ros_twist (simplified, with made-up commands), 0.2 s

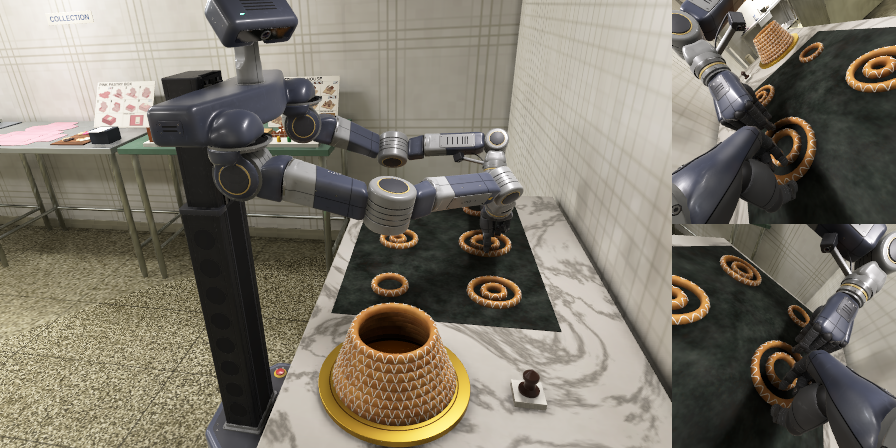R 602 80 37, 0 0 -100, 7 100 0, 12, tips 15 28 124, 16 66 126, 6 44 74, -9 41 66, -21 39 59. L 609 205 37, 0 0 -100, 7 100 0, 13, tips 15 -27 124, 15 -66 125, 7 -43 74, -10 -40 66, -22 -39 59. Base. Camera 461 -1017 617, -21 88 -43, 98 21 -5

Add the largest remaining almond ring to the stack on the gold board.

right_twist: {linear: {x: -0.003, y: -0.001, z: -0.069}, angular: {x: 0.00, y: 0.00, z: 0.00}}
right_gripper: {position: 0.005}
right_thumb: {thumb_x: 0.004, thumb_y: 0.021, thumb_z: 0.005}
right_index: {index_x: 0.001, index_y: -0.029, index_z: 0.000}
right_middle: {middle_x: 0.000, middle_y: 0.000, middle_z: 0.000}
right_ring: {ring_x: 0.000, ring_y: 0.000, ring_z: 0.000}
right_little: {little_x: 0.000, little_y: 0.000, little_z: 0.000}
left_twist: {linear: {x: 0.002, y: -0.002, z: -0.070}, angular: {x: 0.00, y: 0.00, z: 0.00}}
left_gripper: {position: 0.008}
left_thumb: {thumb_x: 0.004, thumb_y: -0.016, thumb_z: 0.000}
left_index: {index_x: 0.001, index_y: 0.013, index_z: 0.000}
left_middle: {middle_x: 0.000, middle_y: 0.000, middle_z: 0.000}
left_ring: {ring_x: 0.000, ring_y: 0.000, ring_z: 0.000}
left_little: {little_x: 0.000, little_y: 0.000, little_z: 0.000}
cmd_vel: {linear: {x: 0.000, y: 0.000}, angular: {z: 0.00}}
